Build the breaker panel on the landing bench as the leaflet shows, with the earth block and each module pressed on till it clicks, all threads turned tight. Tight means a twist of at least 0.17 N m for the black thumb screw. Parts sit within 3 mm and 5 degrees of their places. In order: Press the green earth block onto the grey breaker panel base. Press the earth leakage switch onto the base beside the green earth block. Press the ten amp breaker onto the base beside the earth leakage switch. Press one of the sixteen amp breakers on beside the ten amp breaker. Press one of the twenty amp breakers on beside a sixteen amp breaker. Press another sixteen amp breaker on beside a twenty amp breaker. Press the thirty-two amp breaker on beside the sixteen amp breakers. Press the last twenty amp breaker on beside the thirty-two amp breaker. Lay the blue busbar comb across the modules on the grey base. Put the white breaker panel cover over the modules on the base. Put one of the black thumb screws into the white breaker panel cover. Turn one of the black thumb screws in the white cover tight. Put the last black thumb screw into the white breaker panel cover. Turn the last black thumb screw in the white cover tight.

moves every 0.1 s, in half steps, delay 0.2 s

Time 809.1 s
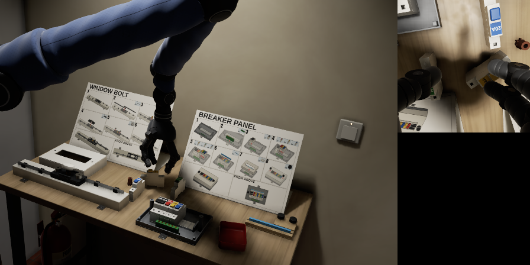C524 R478677580499600500416499554055t500461676i515539678m485538678e505520500

R494498509
R496498501500498500500
hold
hold
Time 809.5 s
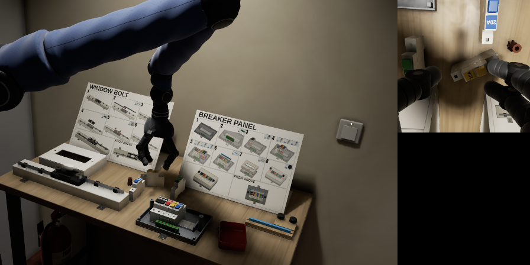C524 R476678585499600500408499540055t500461676i515539678m485538678e507524504

hold
hold
R498496497
hold
R498496497
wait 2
R495498503500496500500
R491498508500490500500
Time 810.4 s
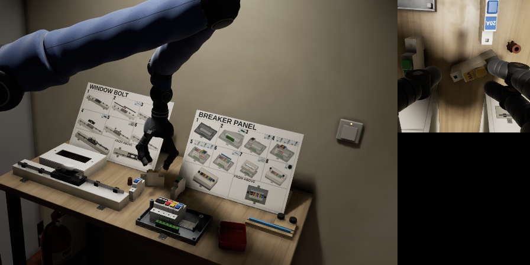C524 R476678585499600500408499540055t500461676i515539678m485538678e507524505

R485504517502482499500
R481512525502476499500
R484530526502474499500
R491546518500476500500
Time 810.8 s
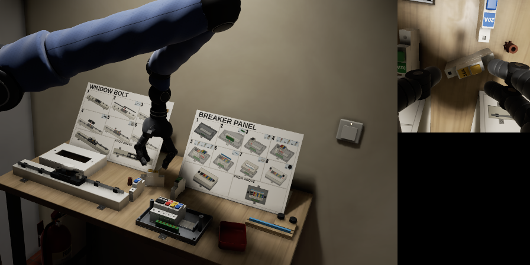C524 R473680589499600500404499528055t500461676i515539678m485538678e509529508

R494546509500484500500
R497532502501494497500
R496516498
R496506498
